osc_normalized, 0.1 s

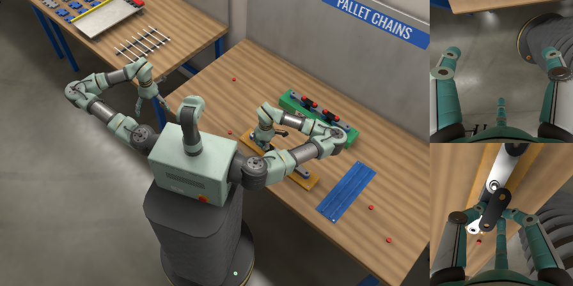R 350 -182 908, 0 0 -100, -91 41 0, 23, tips 0 -37 152, 11 4 148, -8 4 147. L 331 361 1009, 0 0 -100, 0 -100 0, 142, tips 0 82 147, 71 -41 147, -71 -41 147. Base. Camera -574 -346 2294, 51 23 -83, 35 -94 -4

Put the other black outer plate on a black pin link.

[0.009, -0.006, -0.001, -0.016, 0.008, -0.007, 0.89, 0.000, 0.000, 0.000, 0.000, 0.000, 0.000, 0.000, 0.000, 0.000, 0.000, 0.000, 0.000, 0.000, 0.000, 0.000, -1.00, 0.000, 0.000, 0.000, 0.000, 0.000, 0.000, 0.000, 0.000, 0.000, 0.000, 0.000, 0.000]
